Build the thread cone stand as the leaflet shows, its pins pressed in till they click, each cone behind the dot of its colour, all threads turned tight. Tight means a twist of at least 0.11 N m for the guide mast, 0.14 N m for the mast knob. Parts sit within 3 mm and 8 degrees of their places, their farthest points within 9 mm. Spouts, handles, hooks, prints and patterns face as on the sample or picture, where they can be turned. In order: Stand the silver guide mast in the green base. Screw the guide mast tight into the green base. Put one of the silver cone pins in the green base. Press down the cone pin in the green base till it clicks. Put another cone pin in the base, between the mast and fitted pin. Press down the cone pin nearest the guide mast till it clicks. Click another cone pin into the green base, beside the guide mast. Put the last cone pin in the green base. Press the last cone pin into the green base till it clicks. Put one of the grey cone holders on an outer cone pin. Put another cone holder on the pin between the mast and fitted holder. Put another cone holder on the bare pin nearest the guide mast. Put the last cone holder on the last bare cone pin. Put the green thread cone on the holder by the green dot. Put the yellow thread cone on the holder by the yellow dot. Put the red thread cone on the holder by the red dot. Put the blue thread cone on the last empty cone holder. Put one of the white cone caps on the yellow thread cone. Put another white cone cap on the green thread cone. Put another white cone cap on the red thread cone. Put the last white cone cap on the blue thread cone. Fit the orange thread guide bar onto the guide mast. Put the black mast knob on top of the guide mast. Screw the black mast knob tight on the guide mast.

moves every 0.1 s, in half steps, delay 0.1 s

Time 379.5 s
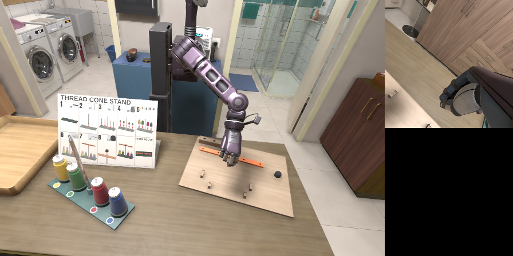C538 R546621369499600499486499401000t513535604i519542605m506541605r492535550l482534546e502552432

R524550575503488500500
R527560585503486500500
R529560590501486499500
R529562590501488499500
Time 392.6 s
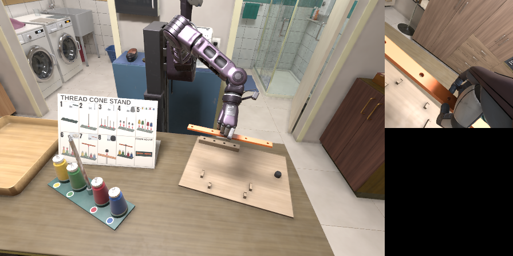C538 R539606384501600499477500403011t515523591i515555591m505538553r491536547l482535543e491539439

B440494459
B437495458
B438496458
B441496460
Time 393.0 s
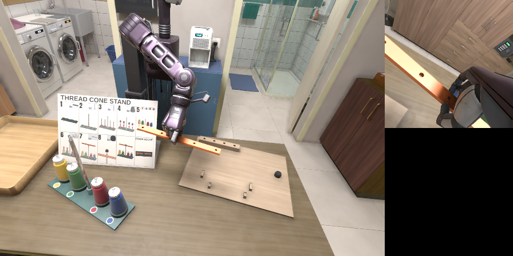C538 R493608377501600500466500406011t515523591i515555591m505538553r491536547l482535543e455540437

B448497464
B456497470
B468497478
B481497486
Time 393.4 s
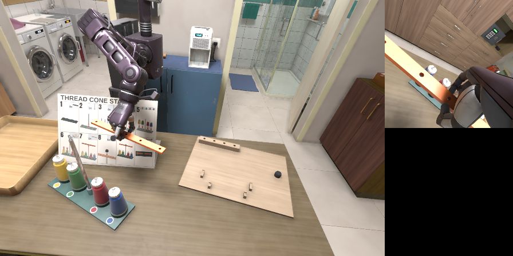C538 R453607379501600500456500410011t515523591i515555591m505538553r491536547l482535543e422540442

hold
hold
hold
hold
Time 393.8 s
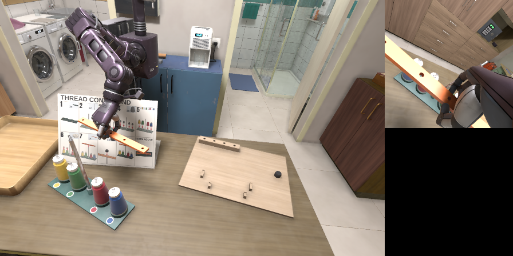C538 R444607379501600500454500411011t515523591i515555591m505538553r491536547l482535543e414540443

hold
hold
hold
hold
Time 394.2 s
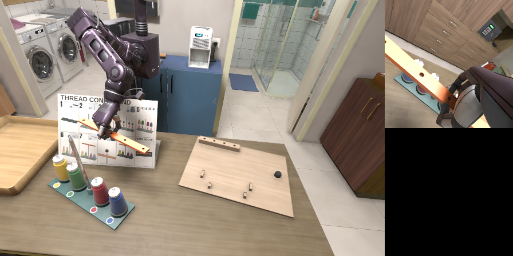C538 R444607379501600499454500411011t515523591i515555591m505538553r491536547l482535543e414540443

hold
hold
R501486489500498500500
R497466479500496500500
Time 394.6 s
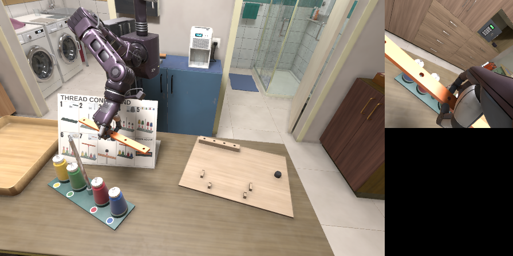C538 R445607379501600500454500411011t515523591i515555591m505538553r491536547l482535543e414540443

R485448465500494500500
R473440452500494500500
R458444444500494500500
R448454439500494500500
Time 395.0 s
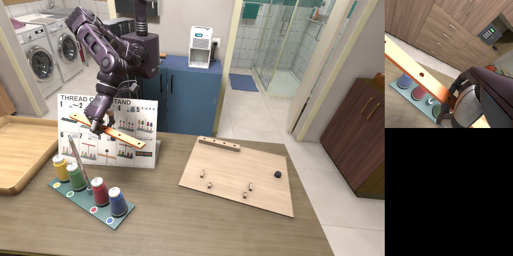C538 R441597374501600500457500410011t515523591i515555591m505538553r491536547l482535543e412540444

R441464437
R441474440499496501500
R452488452
R465498464
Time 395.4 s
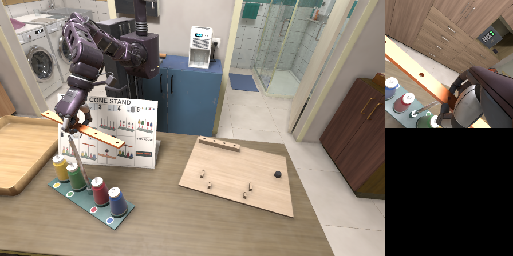C538 R429589362502600500460500409011t515523591i515555591m505538553r491536547l482535543e409544441

R482500476
R498500486
hold
hold
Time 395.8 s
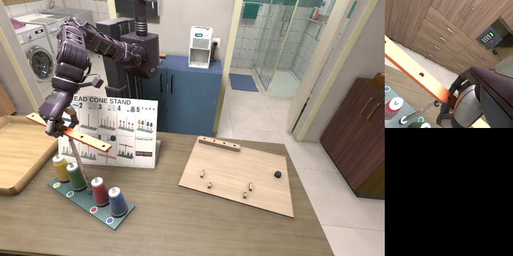C538 R423589359501600499460500408011t515523591i515555591m505538553r491536547l482535543e408547440

hold
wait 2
R506500489
R508500488
R509500489
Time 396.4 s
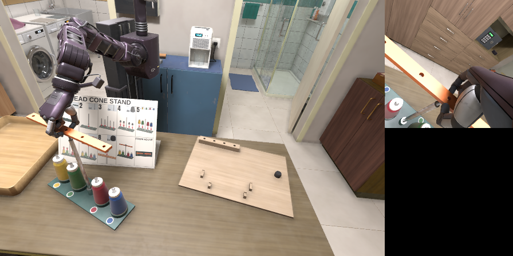C538 R423589358501600499460500408011t515523591i515555591m505538553r491536547l482535543e409547440

hold
R506500492500498500500
R503500492
hold
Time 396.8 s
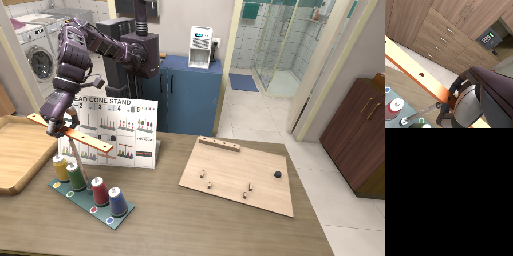C538 R424589358501600499461500408011t515523591i515555591m505538553r491536547l482535543e409547439

R505504493
R503508495
R503510495
R503510495
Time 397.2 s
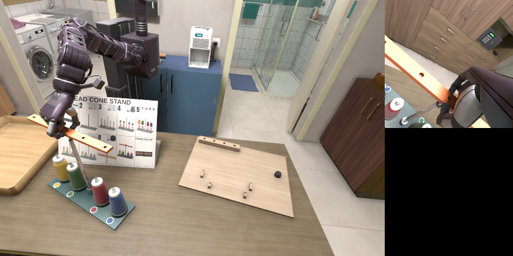C538 R424590358501600499461500408011t515523591i515555591m505538553r491536547l482535543e409548440

R505512493
R505512493
R505512493
R505510493
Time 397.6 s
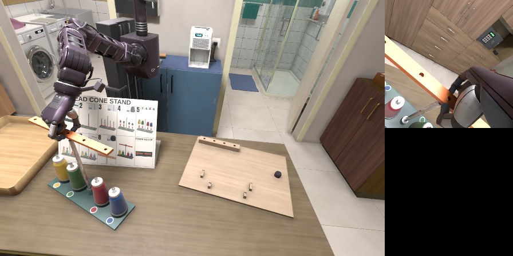C538 R424592359501600499461500408011t515523591i515555591m505538553r491536547l482535543e408548440

R505510490
R505510490
R505512493
R505510493
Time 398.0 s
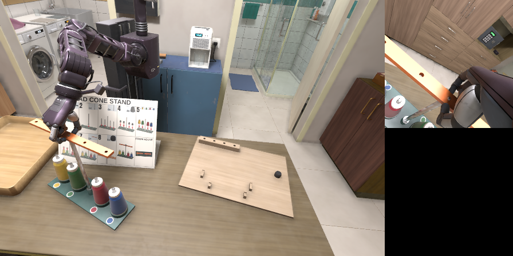C538 R424594358501600499461500408011t515523591i515555591m505538553r491536547l482535543e408549439

R505510493
R503510492
hold
hold
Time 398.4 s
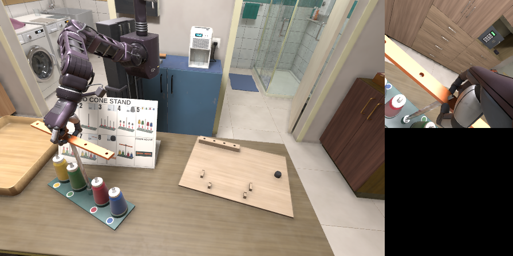C538 R423596359501600499461500408011t515523591i515555591m505538553r491536547l482535543e407549439

R506504492t500505499i501494498
Rt500502499i500498499
Rt500499500i500501500
Rt500496500i500503500
Rt499494500i499505500
hold
R503500492t500498500m500499503r500499502l500499501
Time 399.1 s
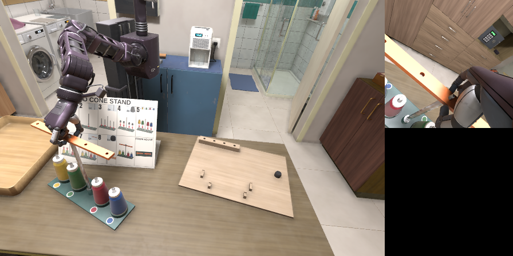C538 R424597359501600499461500408018t514518590i514559591m505538553r491536547l482535543e407549439

Ri500502500m500499506r500499505l500498504
R503496492i500501500m500498506r500500504l500499503
R506484492m500500505r500500502l501499503
R506468492m500500504r500500502l501500504
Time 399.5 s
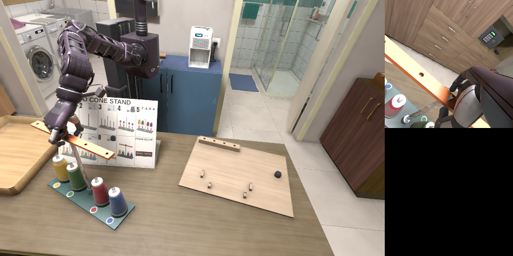C538 R423596359501600499461500408019t514517590i514561591m505536559r492535551l482533546e407549439

R505458493t499500500r500500503
R503458492r500500502l500500503
R503472492r500500502
hold
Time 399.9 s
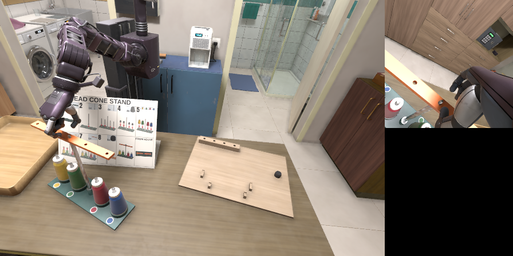C538 R423588359501600499461500408019t514517590i514561591m505536562r492535554l482533550e408547440

hold
Rr500499501
hold
Rt500500501i500501502m500500501
Rt501496506i500507508m499501510
Rt501486513i501517513m499510528
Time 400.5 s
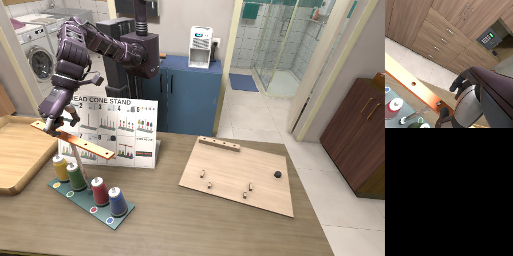C538 R423587359501600499461500408020t513517591i514562593m505536563r492534556l482533550e409547440

Rt500477512i503523510m499535539
Rt499477506i506519504m501546532
Rt498486500i503507500m501542514
Ri503503500
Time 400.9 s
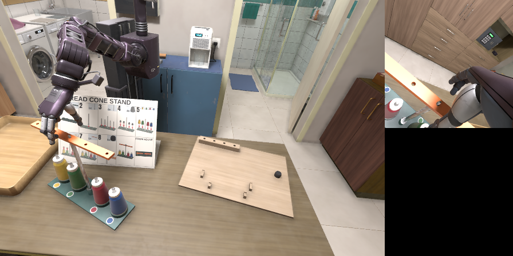C538 R423587359501600499461500408075t513493604i518588605m505574606r492534556l482533550e409547440

Rm500510499
Rt500499500
R508496491t500512501i501490501m500491500
R513482491500496500500t500516501i500485501m500488500
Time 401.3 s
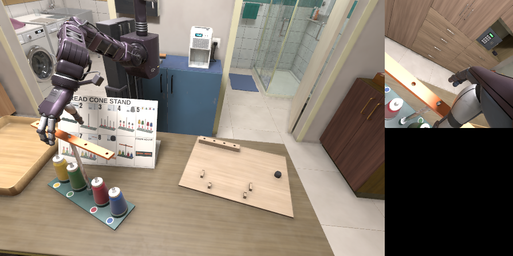C538 R423587359501600499461500408081t512490603i520589604m505589605r492534556l482533550e409547440

R519470491500494500500t500512501i500487500m500488500
R527472492500492500500i500489500m500488500
R530482492500492500500t500506499i500489500m500488500
R523492490t500502498i500495500m500490500
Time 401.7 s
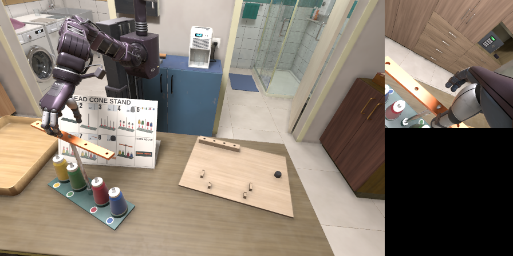C538 R427582359501600499464500407054t513505606i520571605m505572605r492534556l482533550e411546440

Rt500506499i500495500m500495500
Rt500498500i500499500m500499500
Rt500505500i500495500m500497500r500500499l500500499
Ri500499500m500499500r500501500l501500500
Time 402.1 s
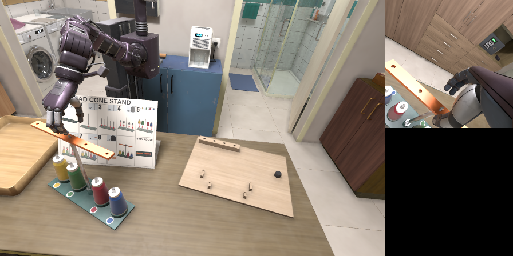C538 R428582358502600499466500406045t512508605i520565605m505565605r492534556l482533550e412546440

Rt500504500r500500501 B504501505
Rt500502500i500499500m500499500r500500501 B515503519
Rt501509499i500496499m500496499r500500499l500500499 B529505537
Rt500502500i501500500m500499500r500500499l499500500 B541508551
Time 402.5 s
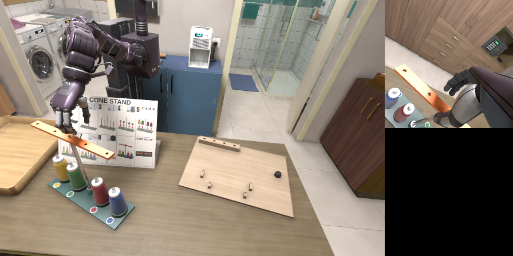C538 R438582358503600499469500405038t512513605i520563605m505563605r492534556l483533550e417546439

Ri500502500m500502500 B548509559
Rl500500501 B549510561
B544510557
B533509545
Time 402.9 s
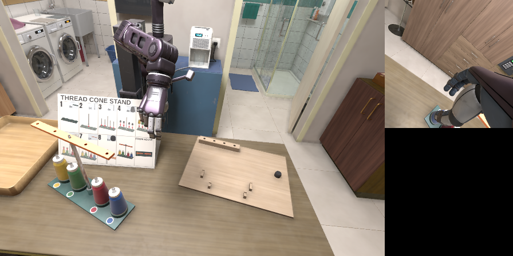C538 R495582360501600499486500401037t513515605i520564605m505564605r492534555l482533550e455545436

B520504527
R480494499 B509499512
R479496500 B511496514
R490502501501500499500 B523495530
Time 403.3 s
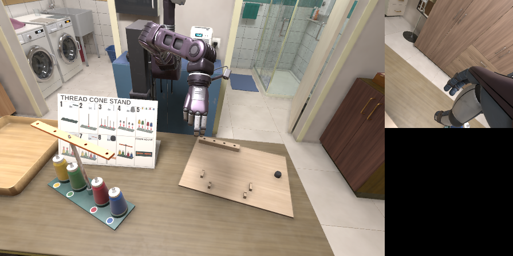C538 R515582364502600499494500400037t513514605i520564605m505565605r492534555l482533550e472544439

B537495549
B547496562
B550497564
B546498559
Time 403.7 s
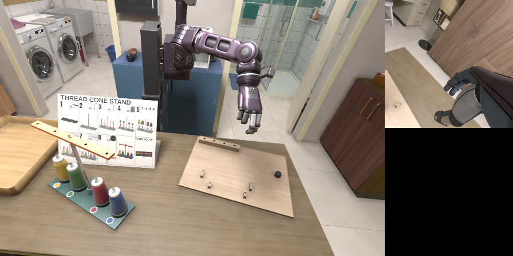C538 R560582372501600500508500400037t512514605i520564605m505565605r492534555l482533550e498545438

B537499547
B525500532
B511501514
hold
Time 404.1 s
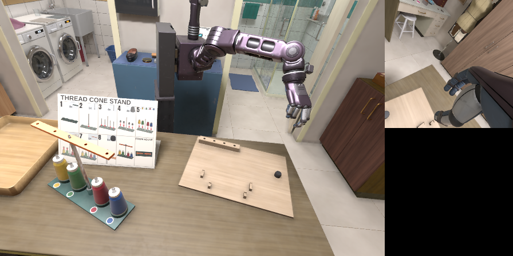C538 R593582383501600500521500402037t512514605i520564605m505565605r492534555l482533550e526544442

hold
hold
hold
hold
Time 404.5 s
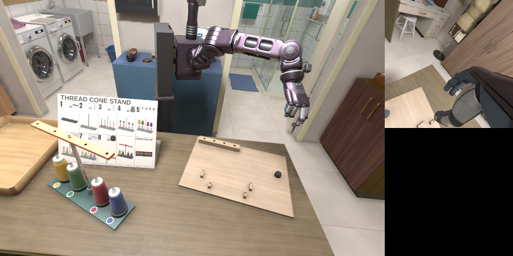C538 R591582383502600501521500402037t512514605i520564605m505565605r492534555l482533550e528545442

hold
hold
hold
R498502494
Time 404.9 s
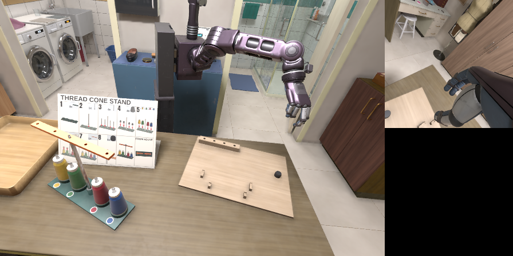C538 R592582383502600500521500402037t512514605i520564605m505565605r492534555l482533550e528545442

hold
R501516499
R507536499500498500500
R514562501500496503500
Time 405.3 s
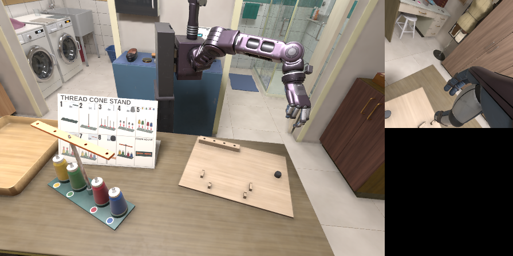C538 R592584383502600500521500402037t512514605i520564605m505565605r492534555l482533550e528545442

R521586500500496503500
R525602502501494501500
R524606503500494500500
R522606504499494501500
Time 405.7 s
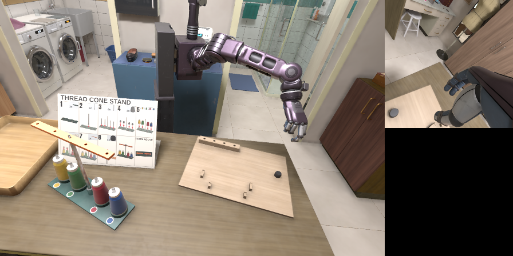C538 R597601384500600500524500403037t512514605i520564605m505565605r492534555l482533550e531550440

R522606504499492501500
R524608506500490500500
R524608506501490499500
R522608507501488499500
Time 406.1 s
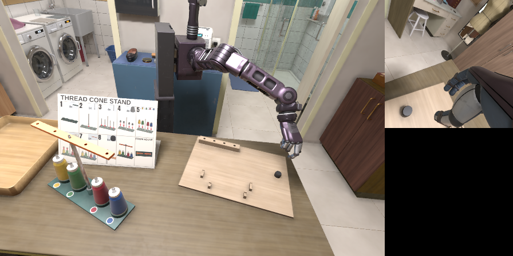C538 R603622386499600500530500405037t512514605i520564605m505565605r492534555l482533550e536558437

R519608507500484500500
R514600507499482499500
R507590505500484497500
R501562504501490499500
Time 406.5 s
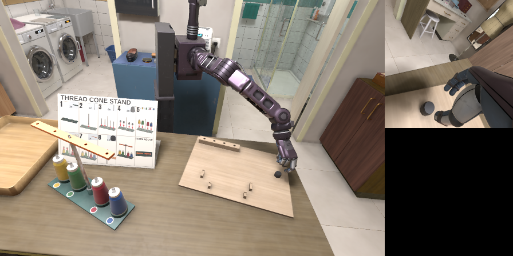C538 R607643388500600499540500408037t512514605i520564605m505565605r492534555l482533550e540570435

R497530500
R496508498500498500500
hold
hold
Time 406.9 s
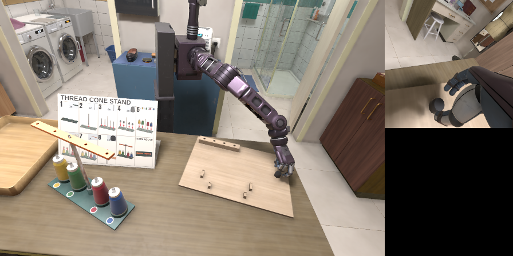C538 R607649389500600500543500410037t512514605i520564605m505565605r492534555l482533550e541575434

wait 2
R493504495
R490502495
R489502496
hold
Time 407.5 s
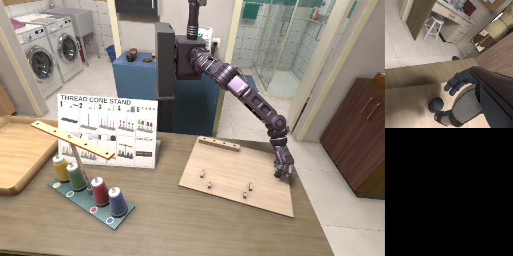C538 R607649389500600499543500410037t512514605i520564605m505565605r492534555l482533550e541574434

hold
hold
R500518497
R503534497503500500500
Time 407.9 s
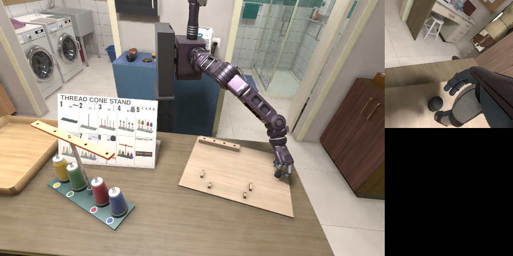C538 R606649389500600499543500410037t512514605i520564605m505565605r492534555l482533550e541574434

R500540497
R496534496
R495520497
hold
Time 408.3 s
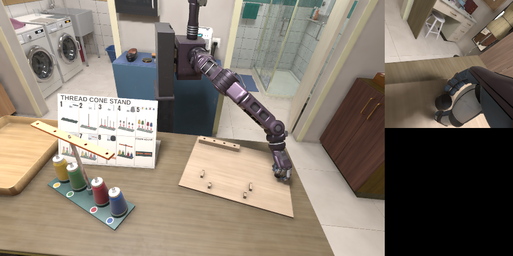C538 R607656389500600501543501410037t512514605i520564605m505565605r492534555l482533550e541580434

hold
Rt500506500i500495500m500495500
hold
Rt500506500m500495500
Rt500505500i500496500m500495500
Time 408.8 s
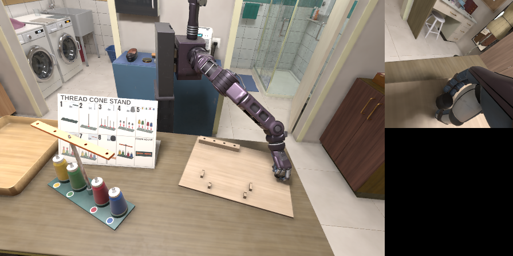C538 R607656389500600500543500410030t513518605i520560605m505561605r492534555l482533550e541581434

Rt500505500i500496500m500495500
Rt500505500i500496500m500495500
Rt500500499m501500500
Rt500507498m500498499l500500499
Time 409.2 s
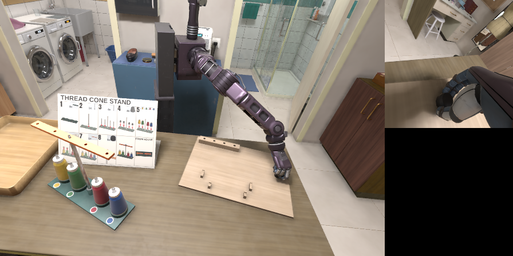C538 R607656389500600500543500410022t513522605i520557605m505557606r492534555l482533550e541581434

Rt501513496i499496499m500495498r500500498l500500498
Rt502517495i499494498m500493497l501500498
R496500498i499493498m500492497r500500498l501500498
R496480498r500500498l501501498
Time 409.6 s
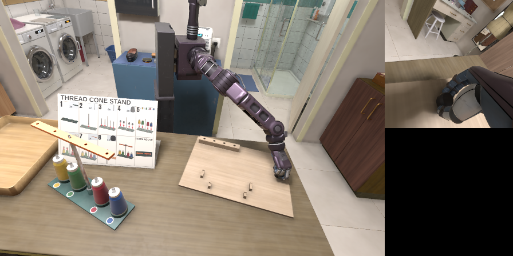C538 R607656389500600500543500410020t513524604i520556605m505557605r492534554l482533549e541581434

R497460497t501514496r500500498
R497466497r500500498l500500498
hold
R495502497r500500498l500500498
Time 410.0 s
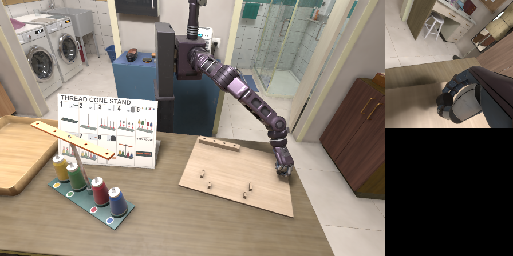C538 R607650389500600500543500410020t513524604i520556605m505556605r492534551l482534547e541576434

hold
hold
R496466498r500501498l500501498
R495430497
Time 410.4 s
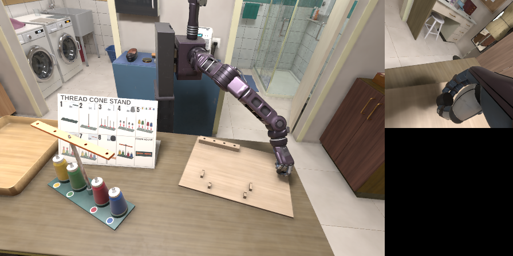C538 R607650389500600500543500410020t513524604i520556605m505556605r492534550l482534545e541575434

R492402497
R489396496
R486392496500498500500r499501499l500501499
R483392496
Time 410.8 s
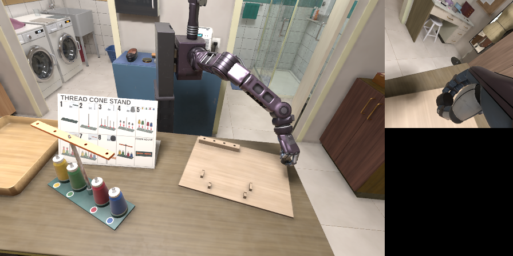C538 R606632389500600500543500410020t513524604i520556605m505556605r492535548l482535543e538563436

R476394494
R473394494
R468394494500498500500
R461396492
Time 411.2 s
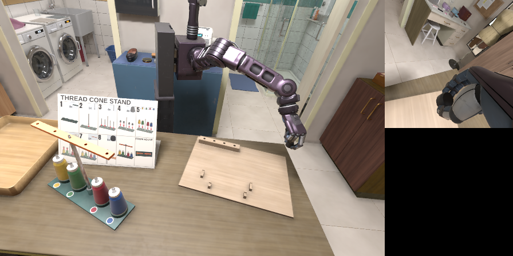C538 R603610389500600500544500410020t513524604i520556605m505556605r491535547l482535542e531552439

R451402490500498500500
R443410489501496499500
R433426487
R430444487500496500500
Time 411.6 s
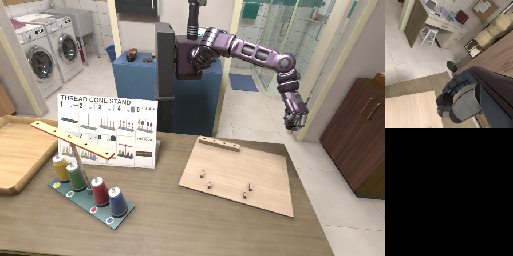C538 R594589388501600500546500411020t513524604i520556605m505556605r491535547l482535542e522545442

R454472490
R481490493
R498502494500500500500
hold
